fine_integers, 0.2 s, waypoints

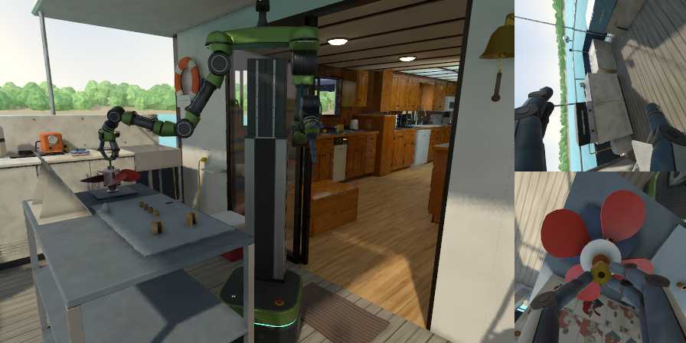R 280 -774 202, -1 1 -100, 4 100 1, 20, tips 0 -19 145, 12 21 146, -12 16 146. L 495 312 332, 91 20 -37, -36 -8 -93, 126, tips 0 75 145, 12 -74 147, -12 -74 147. Base. Camera 1697 360 456, -96 -22 -20, -23 97 0
28038,-77356,20197,-553,-31343,-164,1987,0,-1856,14489,1152,2063,14623,-1152,1619,14620,49525,31235,33161,-16012,12868,-8723,12610,0,7517,14544,1152,-7403,14656,-1151,-7403,14656,0,0,0

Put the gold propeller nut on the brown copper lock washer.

28105,-77373,19723,-553,-31345,-160,506,0,-1056,14190,1151,1090,14325,-1152,1174,14490,49525,31247,33158,-16028,12869,-8732,12610,0,7519,14542,1151,-7410,14652,-1151,-7410,14652,-3,-3,-1
